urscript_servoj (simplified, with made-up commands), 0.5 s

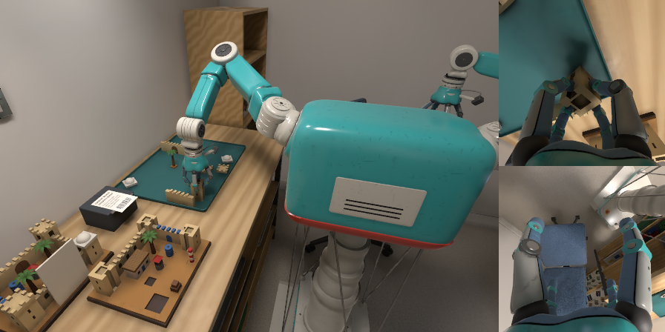R joints 94 75 -59 125 115 -99 -15, 345 -240 260, 0 0 -100, 0 100 0, 126, tips 0 -73 123, 72 0 123, 0 72 123, -72 0 123. L joints 107 62 118 140 94 58 109, 17 526 65, 0 0 -100, 29 -96 1, 28, tips 0 22 124, 19 0 122, 0 -20 123, -24 0 123. Torso joints 371. Base. Camera -661 158 632, 81 22 -54, 27 -96 1
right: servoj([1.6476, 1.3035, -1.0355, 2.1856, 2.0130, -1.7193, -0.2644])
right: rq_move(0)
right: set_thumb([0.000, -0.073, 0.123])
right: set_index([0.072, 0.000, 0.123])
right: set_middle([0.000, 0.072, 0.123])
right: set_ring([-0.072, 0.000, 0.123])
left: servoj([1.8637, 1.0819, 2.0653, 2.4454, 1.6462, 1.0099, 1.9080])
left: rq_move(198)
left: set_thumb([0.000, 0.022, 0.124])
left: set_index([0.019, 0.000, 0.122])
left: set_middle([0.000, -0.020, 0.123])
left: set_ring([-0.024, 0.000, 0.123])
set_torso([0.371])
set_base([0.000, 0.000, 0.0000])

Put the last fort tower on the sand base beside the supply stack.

right: servoj([1.6480, 1.3035, -1.0353, 2.1863, 2.0133, -1.7193, -0.2635])
left: servoj([1.9083, 1.0490, 1.7700, 2.4599, 1.4188, 1.1619, 1.9097])
left: rq_move(229)
left: set_thumb([0.000, 0.010, 0.119])
left: set_index([0.010, 0.001, 0.119])
left: set_middle([-0.001, -0.006, 0.117])
left: set_ring([-0.009, 0.001, 0.117])
